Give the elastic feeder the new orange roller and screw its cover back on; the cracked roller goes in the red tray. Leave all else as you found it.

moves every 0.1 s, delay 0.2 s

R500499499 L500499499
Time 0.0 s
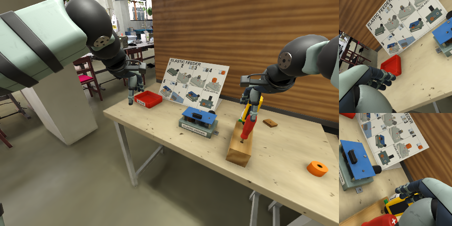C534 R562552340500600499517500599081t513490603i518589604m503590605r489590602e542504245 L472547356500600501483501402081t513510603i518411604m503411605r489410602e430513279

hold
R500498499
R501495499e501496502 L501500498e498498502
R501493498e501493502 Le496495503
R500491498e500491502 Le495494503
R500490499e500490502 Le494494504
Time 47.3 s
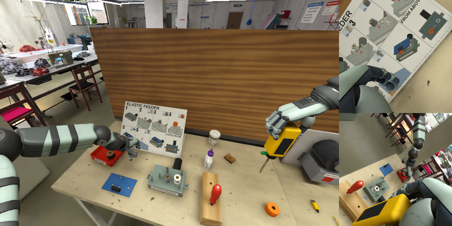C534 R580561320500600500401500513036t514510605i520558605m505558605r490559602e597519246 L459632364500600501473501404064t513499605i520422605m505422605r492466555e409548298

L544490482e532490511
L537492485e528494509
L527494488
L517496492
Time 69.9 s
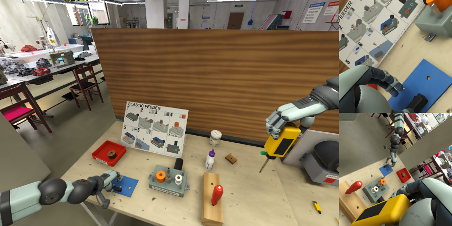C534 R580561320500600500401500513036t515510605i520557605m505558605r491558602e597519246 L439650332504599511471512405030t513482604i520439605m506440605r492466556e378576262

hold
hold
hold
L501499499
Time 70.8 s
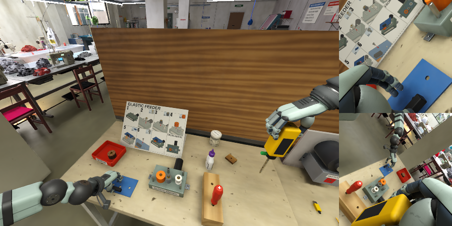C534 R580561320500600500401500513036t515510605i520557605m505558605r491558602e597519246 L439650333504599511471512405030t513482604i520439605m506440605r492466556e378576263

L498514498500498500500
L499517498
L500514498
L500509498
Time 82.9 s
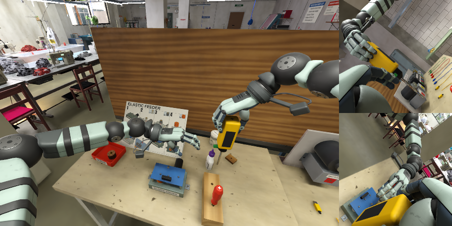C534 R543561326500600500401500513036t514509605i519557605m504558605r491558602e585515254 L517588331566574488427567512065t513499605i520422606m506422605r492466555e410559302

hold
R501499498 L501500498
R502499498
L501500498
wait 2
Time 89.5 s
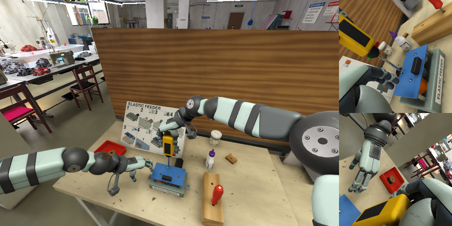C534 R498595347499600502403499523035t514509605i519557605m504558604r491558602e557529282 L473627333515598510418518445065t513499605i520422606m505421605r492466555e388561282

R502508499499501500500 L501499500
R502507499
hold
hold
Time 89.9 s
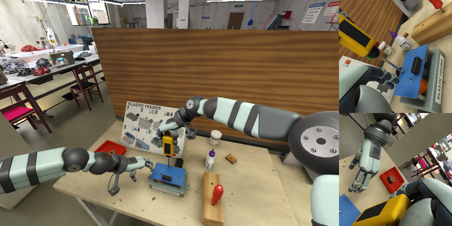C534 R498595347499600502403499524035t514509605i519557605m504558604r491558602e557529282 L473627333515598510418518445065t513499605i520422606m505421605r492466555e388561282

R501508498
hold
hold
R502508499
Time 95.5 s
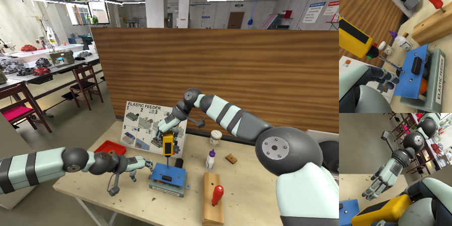C534 R498594347498600502404498471034t520512604i512560605m502558605r490556601e554543290 L473627332515598509418518445065t513499605i520422606m505421605r492466555e388561281

hold
hold
R501491498
R502484497
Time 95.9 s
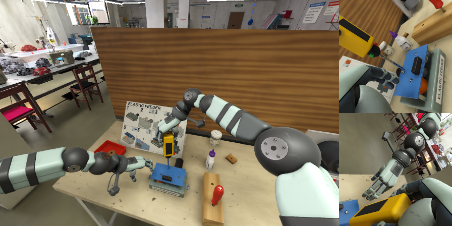C534 R497594346498600501405498470035t519511604i522559606m503558605r490558602e554544290 L473627332515598509418518445065t513499605i520422606m505421605r492466555e388561281

R506478496500501500500
R513478494500502500500t503545483
R525485490500504500500
R537493485500506499500
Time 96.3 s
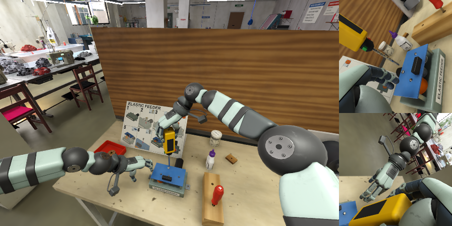C534 R499588346498600501404498471035t516510604i523558605m504558605r490558602e554542289 L473627332515598509418518445065t513499605i520422606m505421605r492466555e388561281

R546498483500508499500t504545482i494474488
R550500481500508499500
R550501481500509499500
R550501481500509499500i502476491r501496499
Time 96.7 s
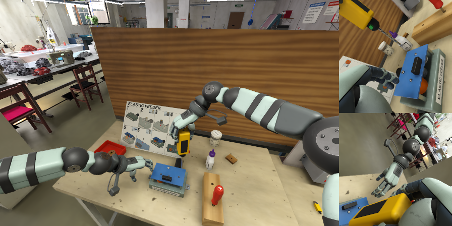C534 R514586341499600502402499480035t519511604i517558605m504558605r489557601e565532282 L473627332515598509418518445065t513499605i520422606m505421605r492466555e388561281

R550501482500508500500i504477492
R548502483500508500500
R540508485499507499500t495542483i504475491
R529515488499505499500
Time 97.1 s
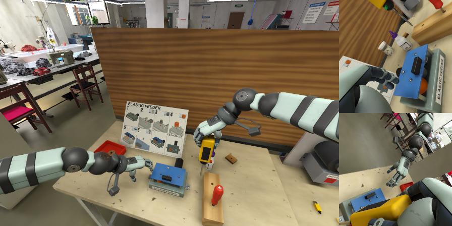C534 R535587334500600502400500493032t525513604i513560605m502557605r490554601e577523271 L473627333515598509418518445065t513499605i520422606m505421605r492466555e388561281

R516517493t493542483
R506514498
R500508499
hold
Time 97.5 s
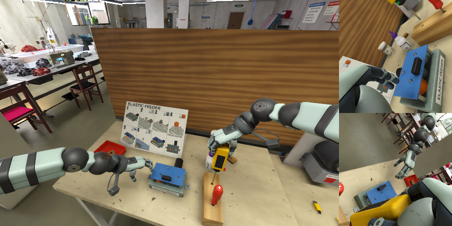C534 R546593330500600501400500499032t525513604i512559605m502557605r490554601e582521266 L473627333515598509418517445065t513499605i520422606m505421605r492466555e388561281

Rt492542483m502488495
hold
R501499498
hold
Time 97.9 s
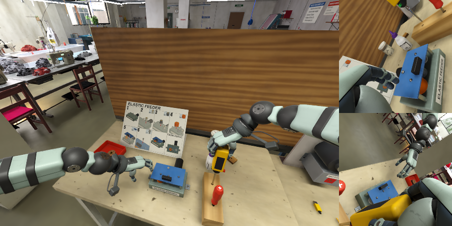C534 R546595330501600501400501499033t523513604i512560605m502557605r490554601e582522267 L473627333515598509418518445065t513499605i520422606m505421605r492466555e388561281

R501499499t492542483m502487495
R501498500
hold
hold
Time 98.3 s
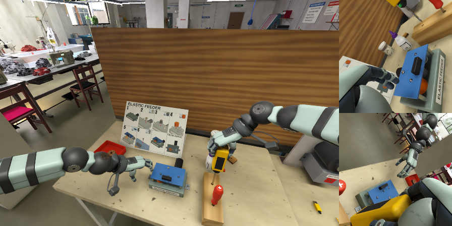C534 R546595330501600501400501499033t522513604i512560605m502557605r490555601e582522267 L473627333515598509418518445065t513499605i520422606m505421605r492466555e388561281

R500499498
hold
R501501497502500500500
R501504495505500499500e501497496
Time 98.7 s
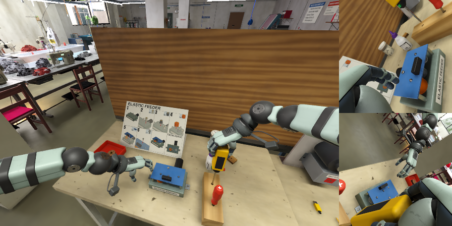C534 R546595330501600501400501499034t520512604i512560605m502558605r490556601e582522267 L473627333515598509418518445065t513499605i520422606m505421605r492466555e388561281

R501508494505500499500
R501510496
R501515498501500500500
R500520499
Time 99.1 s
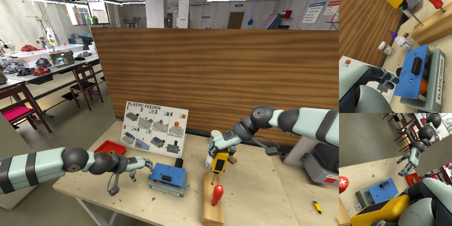C534 R546598329501600506400501499034t520512604i512560605m503558605r490556601e582520266 L473627333515598509418518445065t513499605i520422606m505421605r492466555e388561281

R500524499
R501526498
R501523498
R500517498
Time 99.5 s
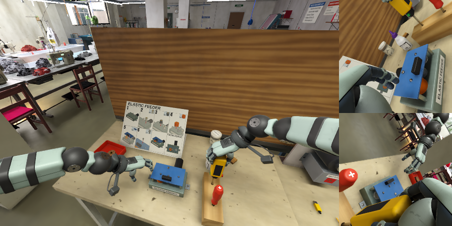C534 R546607329501600506400501499034t520512604i512560605m503558605r490556601e581523269 L473627333515598509418517445065t513499605i520422606m505421605r492466555e388561281

R500510498
Rt493542483
hold
hold
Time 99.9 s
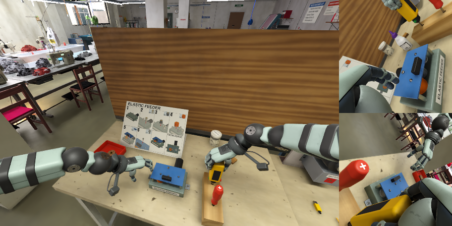C534 R546614329501600506400501499034t520512604i512560605m503558605r490556601e581526272 L473627332515598509418517445065t513499605i520422606m505421605r492466555e388561281

hold
hold
R500497499t498543483
hold
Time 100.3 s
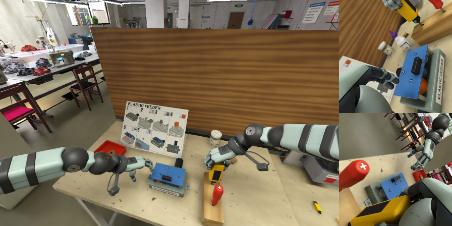C534 R546614329501600506400501499035t516512604i512559605m503558605r490557602e581526272 L473627333515598509418518445065t513499605i520422606m505421605r492466555e388561281

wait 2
R501499499t498524495i503487497m501492497r500497499
Rt500501500i500499500m500499500r500499500
Rt500499500i499501500m500501500r500501500
hold
Rt499501500i499501500m500501500r500502500
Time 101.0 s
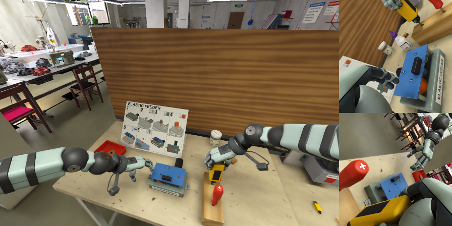C534 R546614329501600506400501499037t517510605i514560605m503559605r490557602e581526272 L473627333515598509418518445065t513499605i520422606m505421605r492466555e388561281

Rt499500500i499501500m500501500
Rt499497499i499504500m500504500r500505500
Rt497497499i501508500m501507500r500508500
Rt497496500i502510500m501510500r500511500
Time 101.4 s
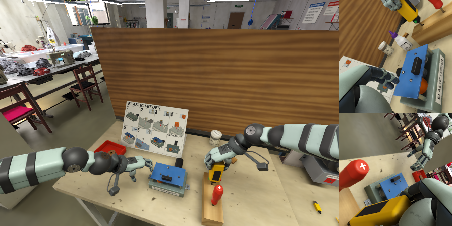C534 R546614330501600506400501499040t517508605i512562605m502561606r490559602e581526272 L473627333515598509418518445065t513499605i520422606m505421605r492466555e388561281

Rt497496500i502511499m501511499r500512500
Rt498496501i503509500m501509500r500510500
Rt499498500i503505500m500505500
Ri503501500m500502500
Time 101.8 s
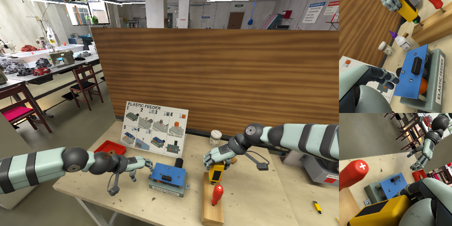C534 R546614330501600506400501499054t514504604i514572605m503571606r490570602e581526272 L473627333515598509418518445065t513499605i520422606m505421605r492466555e388561281

hold
R500496499t500497500i501503500m500504500r500504500 L499497499
R500490499t500495500i500505500m500505500r500505500 L496492499
R500481498t500496500 L491485500
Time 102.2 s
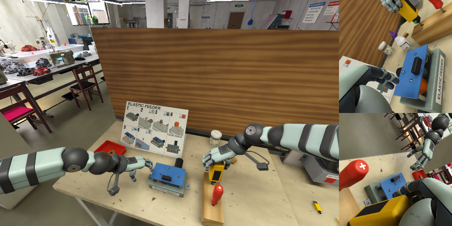C534 R546614330501600506400501499061t513502604i517576605m503575605r490576602e581526272 L473627333515598509418518445065t513499605i520422606m505421605r492466555e388561281

R501472498i500502500 L487479501
R501467498 L485475501
R500466498 L485475501
R500471499 L487478502
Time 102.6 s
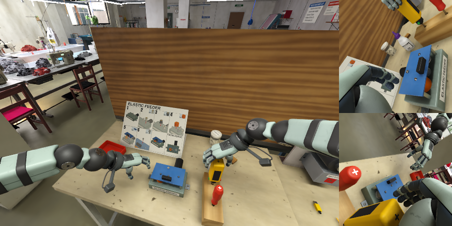C534 R546607329501600506400501499070t513498604i517580605m503580605r490581602e581523269 L469622333515598510418518445065t513499605i520422606m505421605r492466555e386561277

R501479500 L490484502
R501488499 L495491501
L499496499
hold
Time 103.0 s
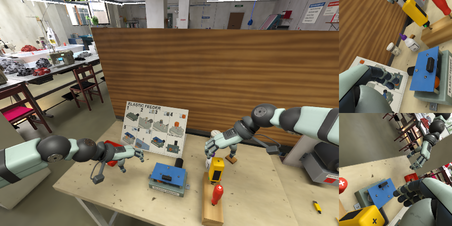C534 R546595330501600506400502499070t513498604i517581605m503580605r490581602e582520265 L464613334515598510418518445065t513499605i520422606m505421605r492466555e383561273

hold
L500499499
hold
hold
R501500499
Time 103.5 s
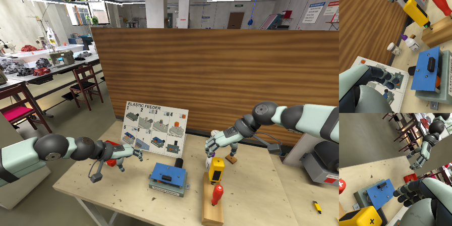C534 R546594330501600506400501499070t513498604i517581605m503580605r490581602e582519264 L463612334515598510418518445065t513499605i520422606m505421605r492466555e383561272

hold
hold
hold
hold
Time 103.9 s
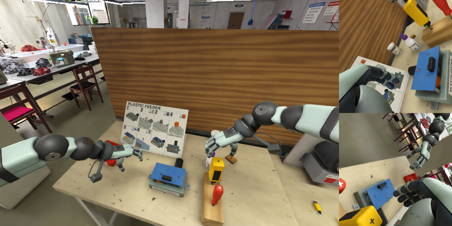C534 R546594330501600506400501499070t513498604i517581605m503580605r490581602e582519264 L463612334515598510418518445065t513499605i520422606m505421605r492466555e383561272

hold
hold
hold
hold
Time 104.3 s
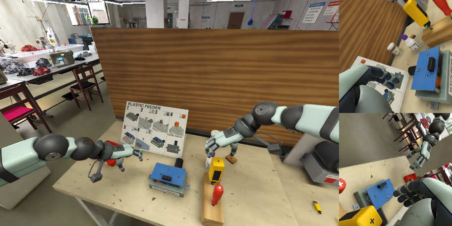C534 R546594330501600506400501499070t513498604i517581605m503580605r490581602e582519264 L463612334515598510418518445065t513499605i520422606m505421605r492466555e383561272

done
